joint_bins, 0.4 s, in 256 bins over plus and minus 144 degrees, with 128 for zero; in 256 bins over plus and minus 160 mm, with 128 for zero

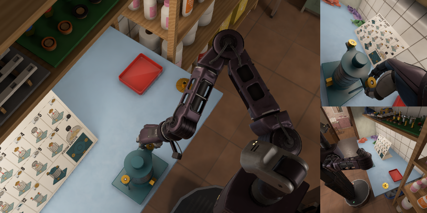R joints 105 33 -111 137 50 -65 86, 396 -2 171, 0 0 -100, 86 50 0, 23, tips 12 19 104, 20 54 106, 5 54 106, -8 34 55, -18 32 50. Torso joints 679. Base. Camera 160 277 1305, 24 -33 -91, -81 -59 1

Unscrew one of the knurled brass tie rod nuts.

132 132 122 122 140 151 93 18 129 137 126 127 124 127 128 123 127 128 128 126 129 129 126 129 128 128 128
